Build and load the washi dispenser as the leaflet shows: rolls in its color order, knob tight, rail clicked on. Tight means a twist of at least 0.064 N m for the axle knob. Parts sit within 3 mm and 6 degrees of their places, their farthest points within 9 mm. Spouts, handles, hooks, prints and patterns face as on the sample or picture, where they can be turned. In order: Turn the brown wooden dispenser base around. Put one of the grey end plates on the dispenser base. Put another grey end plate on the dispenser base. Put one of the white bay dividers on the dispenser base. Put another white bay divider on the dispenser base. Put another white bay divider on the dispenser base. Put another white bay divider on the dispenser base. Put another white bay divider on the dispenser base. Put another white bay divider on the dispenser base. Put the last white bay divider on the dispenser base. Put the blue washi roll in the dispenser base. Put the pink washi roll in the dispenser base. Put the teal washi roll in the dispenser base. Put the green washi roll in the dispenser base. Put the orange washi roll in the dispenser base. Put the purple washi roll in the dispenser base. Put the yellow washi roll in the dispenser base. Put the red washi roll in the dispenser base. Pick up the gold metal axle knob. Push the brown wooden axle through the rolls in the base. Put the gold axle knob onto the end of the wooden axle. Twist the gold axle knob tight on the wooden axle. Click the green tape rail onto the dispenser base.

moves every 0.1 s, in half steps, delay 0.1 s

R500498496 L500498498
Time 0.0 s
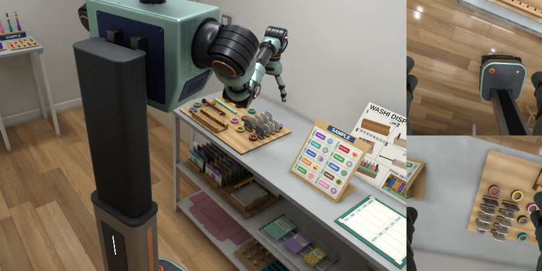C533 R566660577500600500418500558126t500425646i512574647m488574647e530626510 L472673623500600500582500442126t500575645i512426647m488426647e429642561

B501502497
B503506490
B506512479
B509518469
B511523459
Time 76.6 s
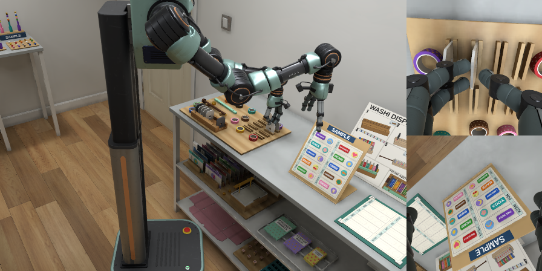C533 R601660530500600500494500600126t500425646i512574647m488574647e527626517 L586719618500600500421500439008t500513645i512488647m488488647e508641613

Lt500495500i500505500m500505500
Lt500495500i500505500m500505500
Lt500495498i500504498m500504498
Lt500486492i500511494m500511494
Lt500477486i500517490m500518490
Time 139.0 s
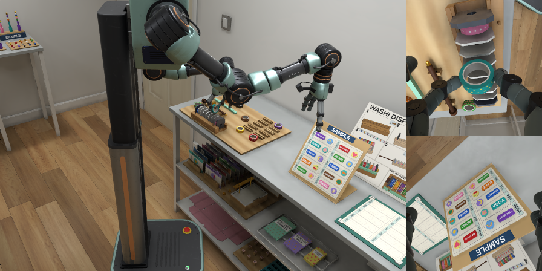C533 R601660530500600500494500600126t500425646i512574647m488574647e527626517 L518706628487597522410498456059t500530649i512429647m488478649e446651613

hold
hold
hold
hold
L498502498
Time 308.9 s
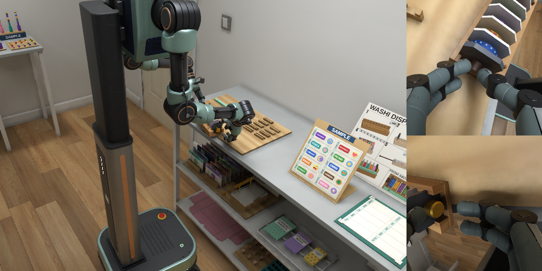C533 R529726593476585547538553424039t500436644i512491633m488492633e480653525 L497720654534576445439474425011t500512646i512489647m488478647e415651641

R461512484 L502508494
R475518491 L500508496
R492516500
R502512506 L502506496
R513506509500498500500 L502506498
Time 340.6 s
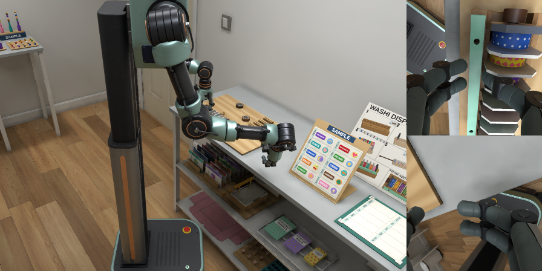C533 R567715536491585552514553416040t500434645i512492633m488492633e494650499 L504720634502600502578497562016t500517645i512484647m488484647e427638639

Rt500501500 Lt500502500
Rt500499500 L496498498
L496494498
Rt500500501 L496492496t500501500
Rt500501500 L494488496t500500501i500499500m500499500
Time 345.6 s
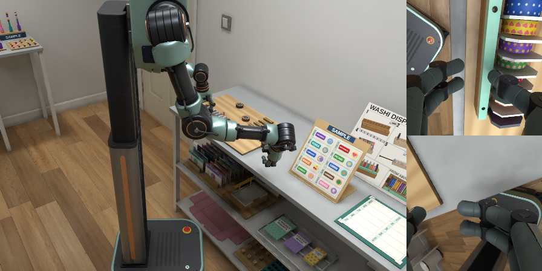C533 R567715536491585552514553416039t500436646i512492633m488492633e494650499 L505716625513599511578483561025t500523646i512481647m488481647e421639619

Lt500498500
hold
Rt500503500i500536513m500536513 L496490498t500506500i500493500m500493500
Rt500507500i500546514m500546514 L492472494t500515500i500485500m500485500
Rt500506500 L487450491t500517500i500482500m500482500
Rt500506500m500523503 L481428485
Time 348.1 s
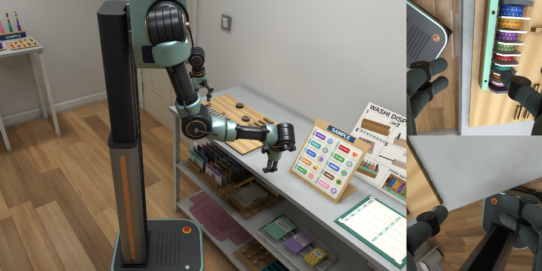C533 R567715536491585552514553416059t500461646i512538646m488538646e494650499 L500696622513599511578483561059t500538646i512462647m488462647e413634616

done
